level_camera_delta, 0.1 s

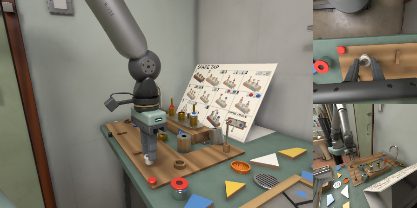R -28 231 426, 0 100 0, -50 0 87, 26. Base. Camera 285, -1 23 97, 100 4 0

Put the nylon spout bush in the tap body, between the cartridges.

R500495500500500500491 B500500500
